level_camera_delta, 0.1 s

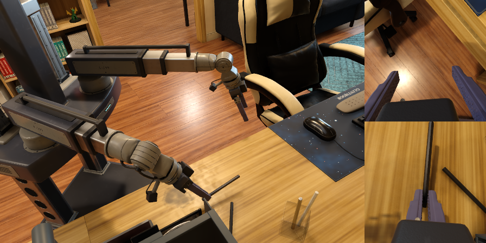R -13 684 478, 57 82 4, 43 -26 -87, 7. L 175 713 887, 33 94 -7, -14 -3 -99, 80. Camera 721, -8 64 77, 99 12 0

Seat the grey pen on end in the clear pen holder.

R508499489478501500493 L500500500
